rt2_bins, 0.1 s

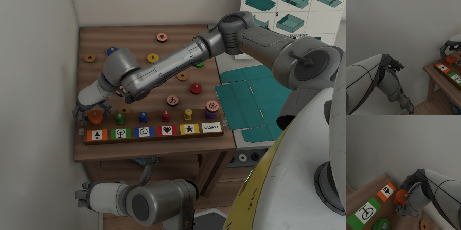R 603 -148 843, 0 -2 -100, 68 74 -1, 50, tips 13 18 134, 26 83 135, 7 85 135, -11 44 68. L 410 46 926, 19 -29 -94, -86 -51 -2, 104, tips 9 10 133, 25 -112 135, 6 -113 135, -11 -113 131. Base. Camera 202 209 1718, 19 -48 -86, -88 -47 7

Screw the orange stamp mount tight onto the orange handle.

0 128 127 129 128 128 129 134 128 128 128 128 128 128 128 128 128 128 128 129 128 128 128 128 128 128 0 128 128 128 128 128 128 128 128 128 128 128 128 128 128 128
